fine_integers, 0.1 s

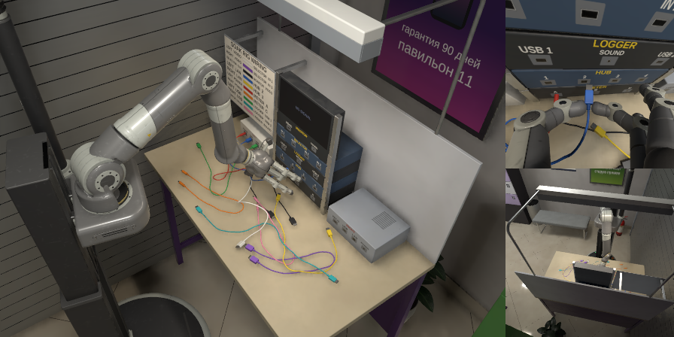R 698 174 107, 78 -2 -63, 6 -99 10, 7, tips 0 -17 159, 30 94 176, 0 13 160, -30 95 177. Camera 146 -994 1338, 25 68 -69, 94 -35 0
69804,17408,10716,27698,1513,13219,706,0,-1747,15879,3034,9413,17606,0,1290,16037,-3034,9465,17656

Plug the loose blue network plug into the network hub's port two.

70012,17675,10254,28357,2020,12269,0,0,-1000,15452,3034,9421,17598,0,15,15344,-3034,9457,17663
